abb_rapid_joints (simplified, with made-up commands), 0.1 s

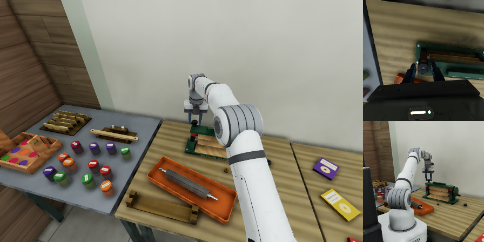R joints -36 54 52 0 75 -167, 631 422 177, 0 0 -100, 40 -92 0, 39. Torso joints 481. Camera 0 188 728, 69 34 -63, 44 -90 0
MoveAbsJ [-36.5,53.5,51.9,-0.1,74.9,-167.0], v10, fine, tool0;
g_MoveTo 39.4;
Set_torso [481.4];

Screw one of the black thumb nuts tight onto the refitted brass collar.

MoveAbsJ [-36.5,53.6,51.8,-0.1,75.0,-166.5], v10, fine, tool0;
g_MoveTo 18.4;
